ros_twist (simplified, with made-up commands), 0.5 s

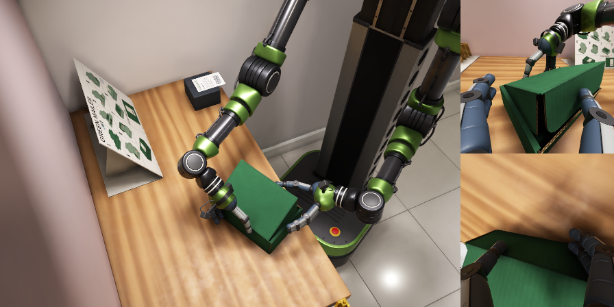R 666 -35 52, -1 34 -94, 11 -93 -34, 100, tips 0 -60 145, 12 58 147, -12 58 147. L 549 69 124, 76 -62 -20, -64 -77 1, 126, tips 0 77 145, 12 -74 146, -12 -74 146. Base. Camera 1113 364 1158, -46 -41 -79, -66 75 -1

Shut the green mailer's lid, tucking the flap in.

right_twist: {linear: {x: 0.000, y: 0.000, z: 0.000}, angular: {x: 0.00, y: 0.00, z: 0.00}}
right_gripper: {position: 0.100}
right_thumb: {thumb_x: 0.000, thumb_y: 0.000, thumb_z: 0.000}
right_index: {index_x: 0.000, index_y: 0.000, index_z: 0.000}
right_middle: {middle_x: 0.000, middle_y: 0.000, middle_z: 0.000}
left_twist: {linear: {x: 0.004, y: -0.001, z: -0.024}, angular: {x: 0.06, y: 0.09, z: 0.02}}
left_gripper: {position: 0.117}
left_thumb: {thumb_x: 0.000, thumb_y: -0.004, thumb_z: 0.000}
left_index: {index_x: 0.000, index_y: 0.000, index_z: 0.000}
left_middle: {middle_x: 0.000, middle_y: 0.000, middle_z: 0.000}
cmd_vel: {linear: {x: 0.000, y: 0.000}, angular: {z: 0.000}}
